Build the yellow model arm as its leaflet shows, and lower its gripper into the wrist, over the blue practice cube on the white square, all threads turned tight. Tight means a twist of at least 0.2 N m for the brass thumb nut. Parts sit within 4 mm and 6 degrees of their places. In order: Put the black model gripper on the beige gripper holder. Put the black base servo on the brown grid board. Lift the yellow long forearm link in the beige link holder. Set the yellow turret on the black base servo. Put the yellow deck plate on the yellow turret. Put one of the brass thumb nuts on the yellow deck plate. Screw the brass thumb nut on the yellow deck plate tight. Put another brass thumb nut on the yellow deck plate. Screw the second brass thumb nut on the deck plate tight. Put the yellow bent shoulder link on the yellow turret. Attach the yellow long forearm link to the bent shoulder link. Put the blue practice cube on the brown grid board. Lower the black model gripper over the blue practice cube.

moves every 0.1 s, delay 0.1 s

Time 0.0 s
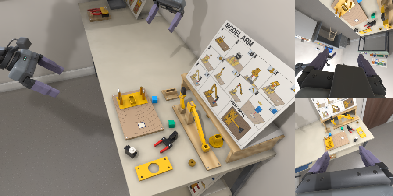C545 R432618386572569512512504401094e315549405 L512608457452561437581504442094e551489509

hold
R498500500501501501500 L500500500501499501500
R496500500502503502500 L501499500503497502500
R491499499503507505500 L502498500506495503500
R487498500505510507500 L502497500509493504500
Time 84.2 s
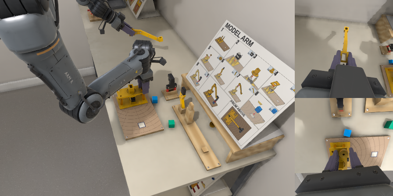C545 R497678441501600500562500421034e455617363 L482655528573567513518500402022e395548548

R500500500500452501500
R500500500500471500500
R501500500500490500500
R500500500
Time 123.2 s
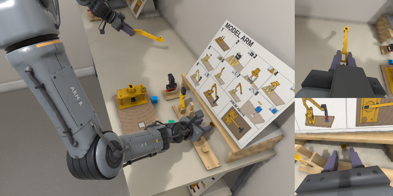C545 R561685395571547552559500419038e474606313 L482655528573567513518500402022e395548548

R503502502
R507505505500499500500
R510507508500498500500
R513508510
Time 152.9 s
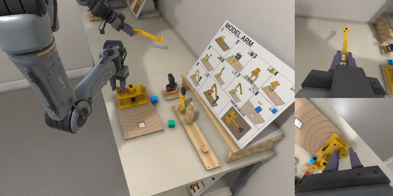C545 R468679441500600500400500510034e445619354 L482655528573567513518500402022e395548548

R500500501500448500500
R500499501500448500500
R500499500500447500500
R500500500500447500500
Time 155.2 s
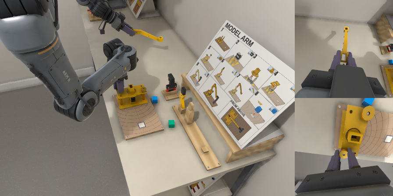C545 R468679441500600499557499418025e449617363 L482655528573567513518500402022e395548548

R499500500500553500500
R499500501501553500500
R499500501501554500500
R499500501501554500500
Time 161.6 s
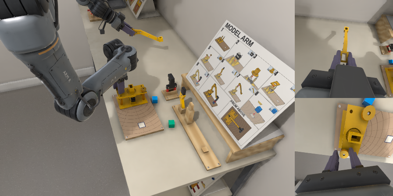C545 R468679441500600500561500421034e450617364 L482655528573567513518500402022e395548548

hold
hold
hold
hold
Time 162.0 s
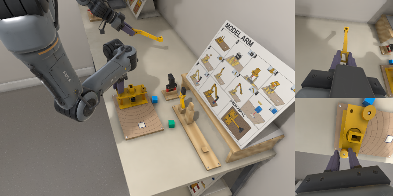C545 R468679441500600500561500421026e450617364 L482655528573567513518500402022e395548548

hold
hold
hold
R500500501500524500500
R500500501500547500500
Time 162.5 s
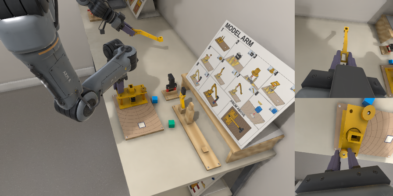C545 R468679441500600500549500413025e449617363 L482655528573567513518500402022e395548548

R500500501500553500500
R500500501500554500500
R500500501500554500500
R500500501500554500500
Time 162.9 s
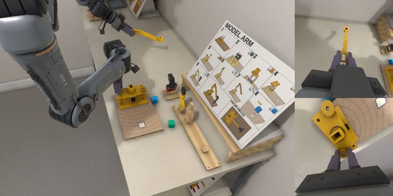C545 R468679441500600500469500405025e446618358 L482655528573567513518500402022e395548548

R500500501500555500500
R500500501500554500500
R500500501500554500500
R500500501500554500500
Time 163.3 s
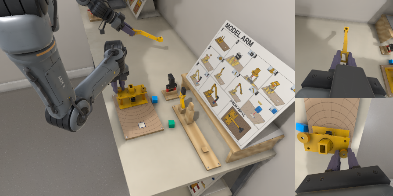C545 R468679441500600499408500460025e445619355 L482655528573567513518500402022e395548548

R500500501500553500500
R500500501500553500500
R500500501500554499500
R500500501500554499500
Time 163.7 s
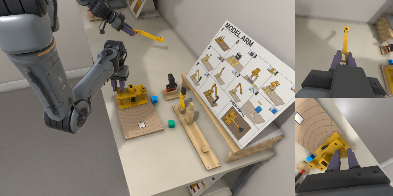C545 R468679441500600499408500540026e445619354 L482655528573567513518500402022e395548548

R500500500500554500500
R499500499500551500500
R499500500500531500500
R500500501500511500500
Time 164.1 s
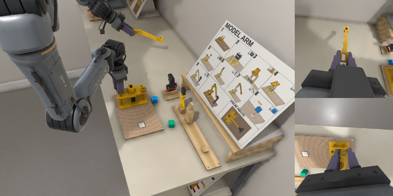C545 R468679441500600500454500589026e446619354 L482655528573567513518500402022e395548548

hold
hold
R499500500500500500512
hold
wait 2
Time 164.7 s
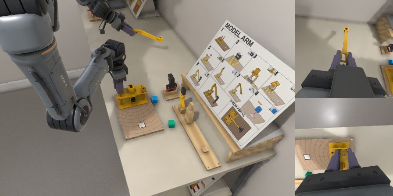C545 R468679441500600500455500589034e446619354 L482655528573567513518500402022e395548548

R501499500
R501492500
R500484500
R500475500
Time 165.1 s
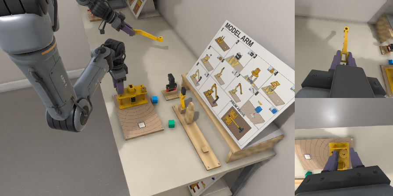C545 R468676441500600500455500589038e447619354 L482655528573567513518500402022e395548548

R503468500501501499500
R513466497502502493500
R525469491503502487506
R538477486505503485500
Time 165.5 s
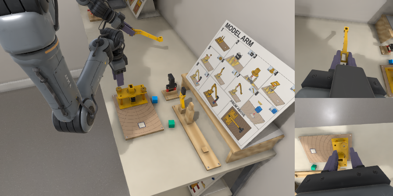C545 R472663440508600502457501590038e458618349 L482655528573567513518500402022e395548548

R546484483505503486500
R550490482505503486500
R552494482505503486500
R553497483505502487500
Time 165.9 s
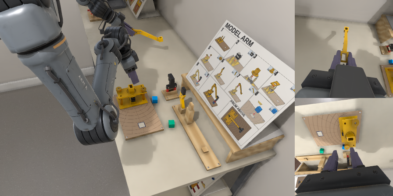C545 R493656432530595509462503592044e473613337 L482655528573567513518500402022e395548548

R552498485505502487500
R552500487505503487500
R553502488505503487500
R550503492505502488500e515489489
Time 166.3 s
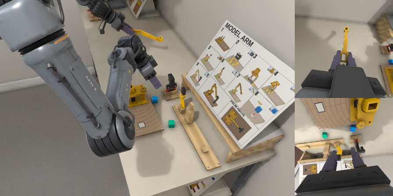C545 R516656426549586514467503594044e483607328 L482655528573567513518500402022e395548548

R543504497505501489500
R530505501504501492500
R519504501502501495500
R508502501
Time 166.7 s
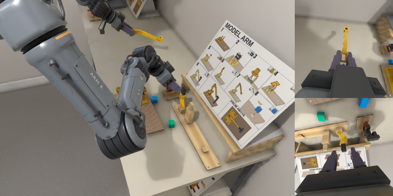C545 R533657424561577518469502595044e487604327 L482655528573567513518500402022e395548548

hold
hold
hold
hold
R502504501
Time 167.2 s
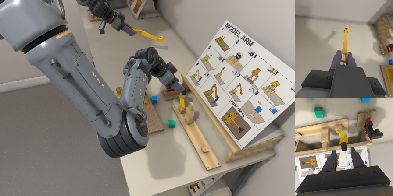C545 R534658424562577518469502595044e487604327 L482655528573567513518500402022e395548548

R505507502501500500500
R508511503
R511515504
R511515505
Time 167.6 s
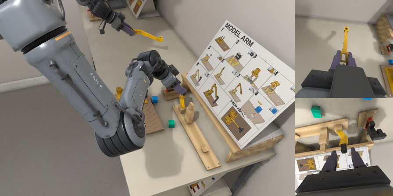C545 R538663426562577519469502595044e485606329 L482655528573567513518500402022e395548548

R510513504
R508510503
R506507501
R503503501
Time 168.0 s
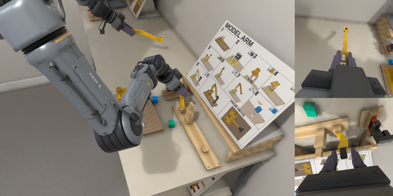C545 R541667427562576519469502595044e484607332 L482655528573567513518500402022e395548548

hold
hold
R500500500500499500460
R500500500500499500460
R500500500500500500460
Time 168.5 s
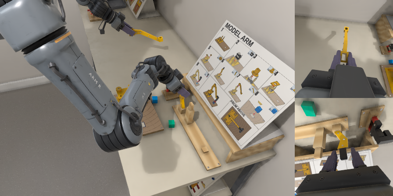C545 R542668427561577519468502595044e484607332 L482655528573567513518500402022e395548548

R500500500500500500460
R500500500500500500473
hold
hold
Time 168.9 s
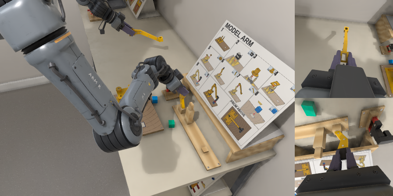C545 R542668427561576519468502595019e483607332 L482655528573567513518500402022e395548548

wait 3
R500492500
R500484500
R500478500
R497476500
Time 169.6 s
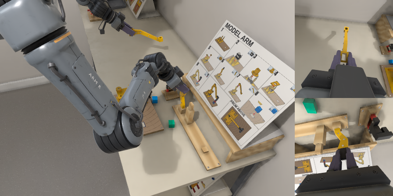C545 R541662427562576519468501595019e484607331 L482655528573567513518500402022e395548548

R483477500
R468480500
R458481504501501500500
R456481508
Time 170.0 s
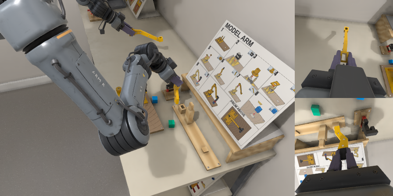C545 R529652428562576520469501595019e491602329 L482655528573567513518500402022e395548548

R455481512500500501500
R455482514
R454484515
R455484516e521479544
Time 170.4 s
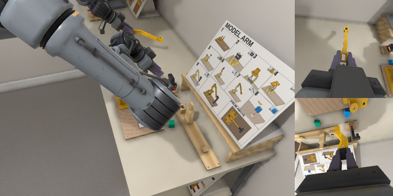C545 R509644433561577520468500595019e508589344 L482655528573567513518500402022e395548548

R455486518
R455489519
R459497518
R465504516501501500500
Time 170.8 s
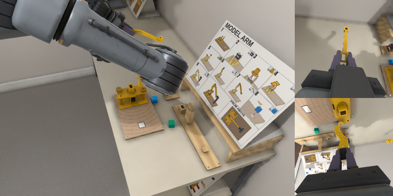C545 R489640441561577520469500595019e509586363 L482655528573567513518500402022e395548548

R478509510
R491511504500500501500
R498507501
R500502500
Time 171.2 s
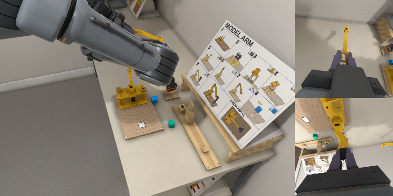C545 R483643444561577520469500595019e506588368 L482655528573567513518500402022e395548548

hold
hold
R500503501500499499500
R500505501
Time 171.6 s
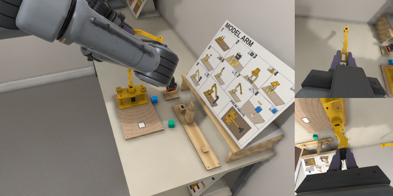C545 R483644444561577520469500595019e506588368 L482655528573567513518500402022e395548548

R500507501
R500510500
R500513500
R500514500
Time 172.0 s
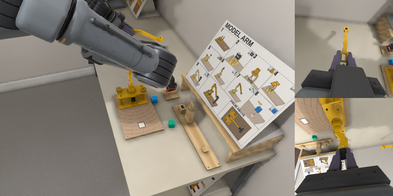C545 R483648444561577520468500595019e505590368 L482655528573567513518500402022e395548548

R500512500
R500510500
R500506500
R500502500
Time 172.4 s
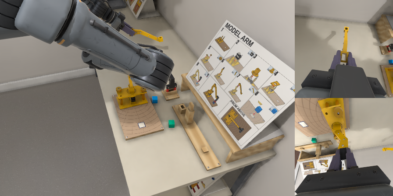C545 R483653444561576520469500595019e503591367 L482655528573567513518500402022e395548548

hold
hold
R500501500501500500513
hold
hold
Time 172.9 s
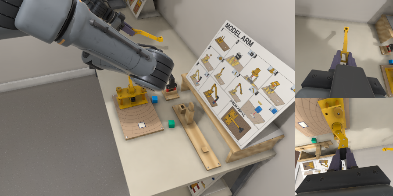C545 R483653444561576521469499595019e504591367 L482655528573567513518500402022e395548548

hold
hold
hold
R498496499 L500498499501502501500
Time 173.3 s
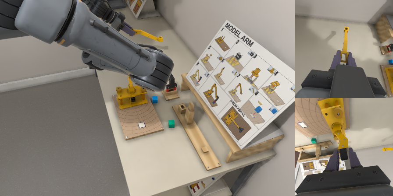C545 R483653444561576521469499595032e503591367 L482655528573567513518500402022e395548548

R493491497 L500495497501504502500
R488484496 L500490493501507503500
R483477495500499500500 L500486487501512505500
R486476488499495501500 L500484480502515506500
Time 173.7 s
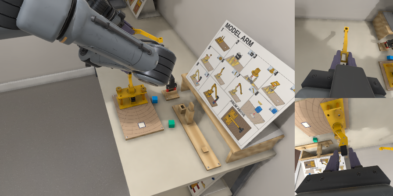C545 R478646442561576522468499595032e506587371 L482651525571570506506502400022e391544548

R498481479498490502500 L499485472502516506500
R512489469497486502500e522484461 L500487465501517505500
R522498463498485502500e522482444 L500487462501517505500
R526504460499486502500e515484431 L500488461501518504500
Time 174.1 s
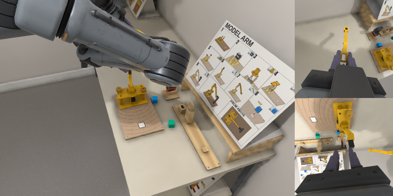C545 R482641430553579530450500587032e515580355 L482645511564576491480505402022e388541548

R528507459499487502500e503490420 L500490459501518504500
R525507464499489501500 L500492460501516504500
R522506471500491501500 L500494466500514502500
R520506475501492501500e448514413 L499496471500512501500
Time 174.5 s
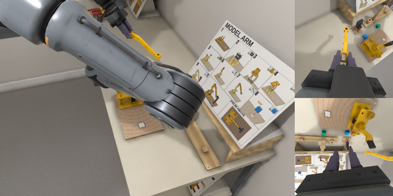C545 R493643415545581538436500577032e506582317 L482641494556580477456504410022e393542549

R522509470500492500500e457493430 L498496468500513502500
R528508467500491499500e472476445 L502494463499515502500
R530511462500490500500 L502495459499517501500
R529512460500489501500 L500497455499517501500
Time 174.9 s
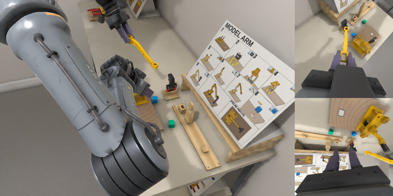C545 R504648400540580544426500567032e493573291 L481639477547581464437503423022e402545549

R529511460500489501500 L500498455498518501500
R530511462501490501500 L500499457498518500500e537509497
R530512462501489500500 L500501458497518499500
R530512462501488500500 L501503460497518499500
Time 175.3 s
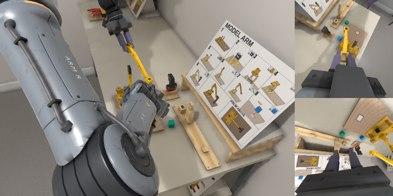C545 R517653382531580550415500553032e488559279 L481639458535579450418500443022e418550548

R530512462502488500500 L501505464497517499500
R530512462502488499500 L502507469496516499500
R527512464502487499500 L501508476497513499500
R525511468502486499500 L501507486498509499500
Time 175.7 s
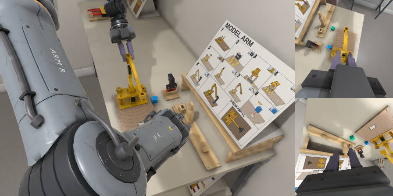C545 R530658365522579558407499536032e485554276 L482642443523577440407500465022e431555544

R520509475502487499500 L500506494499505499500
R511505486502490499500 L500503498
R504502494501494500500
R501501498
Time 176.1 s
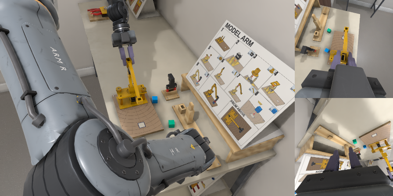C545 R536661357513577563402499521032e486554277 L482643442520576438405500469022e433556543

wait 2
R500500500
hold
L500500500499500500500
L501501501
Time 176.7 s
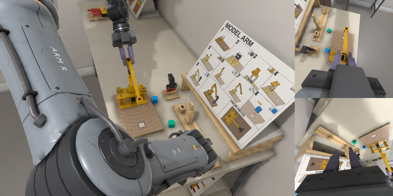C545 R536661357513577562402499521032e486554277 L482643442520576438405500469022e433556543

L501503501499499500500
L500505500
L500507500
L500510500
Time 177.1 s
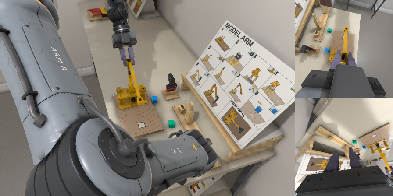C545 R536661357513577562402499521032e486554277 L482646442521575437405500468022e433558543

L500512500
L500513500e504504497
L499513500
L500511500
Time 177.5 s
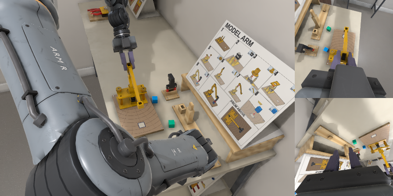C545 R536661357513577562402500521032e487554277 L482651442521575437405500468022e434560541

L500508500
hold
hold
hold
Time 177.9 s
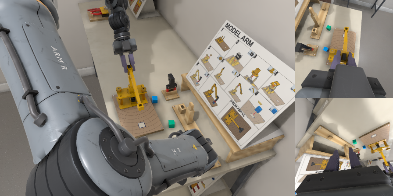C545 R536661357513577562402499521032e487554277 L482653442521575437405500468022e435561541

L499502500500500500512
hold
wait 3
L500500499
R499498502500499499500 L500497502
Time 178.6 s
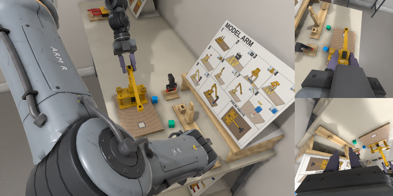C545 R536661357513577562402499521032e487554277 L482654442521575437405500468034e435561541

R495493505500498500500 L498492506
R491492513499497500503 L496486511
R486497528498496500500 L495479517
R483504541498495500505e515511513 L494478525502499500500
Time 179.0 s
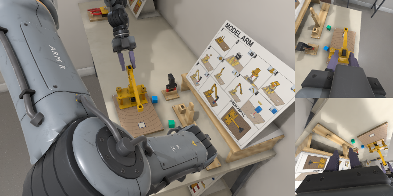C545 R533658361511578562402500517032e487554278 L481649445521575437405500468034e429556544

R482510548498495500500 L493486538508496498500
R482512549498496500500 L494496547512495497500
R481514548499496500500 L495504551513494497500
R484515547499496500500 L498508553513494497500
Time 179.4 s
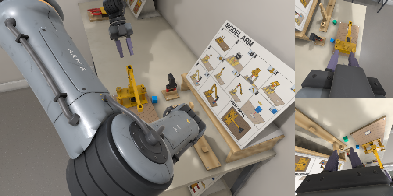C545 R525663383507579560401500510037e495564287 L478644463527582449407507463034e415549549

R485516547499497500500 L499511554513494498500e476488504
R485517548499497500500e518525535 L501512554513494497500e481489501
R484517548498497500500 L502514553513494497500e483494501
R486516548498497500500 L501514553513494497500
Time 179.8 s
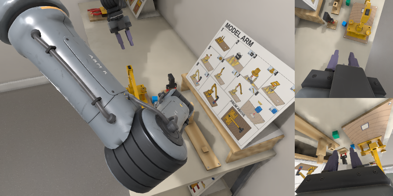C545 R518670404503580559400500505037e503575303 L478649487535588469412519457034e405545550

R486518548499496501500 L501515553513494497500
R487518547499496500500 L502515553513493497500
R490515544499497500500 L503515552515493497500
R492513537499497500500 L502514549515493497500
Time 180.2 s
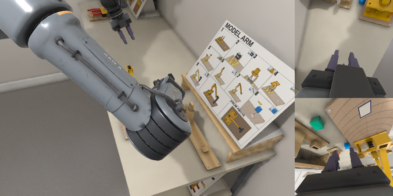C545 R512678426499581558400500499037e506585322 L479656511541591491418532454034e401545549

R495509524e503508527 L502511541514493497500
R498505513 L502508530513494497500
R500502505 L502505517510496497500
L500502507506497499500
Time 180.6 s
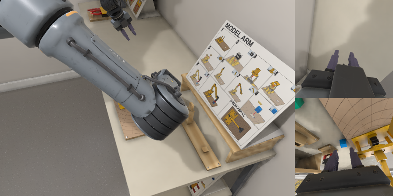C545 R511682435498582557400500497037e507588329 L480660528545588513424546454034e401546549

R499500500500499500500
L501500500
hold
hold
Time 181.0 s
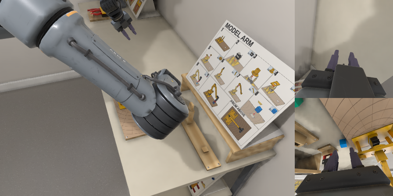C545 R510682435498582557400500496037e507588329 L480660529545588517425547454034e401546549

R500503502
R500507505
R500512508
R500515510
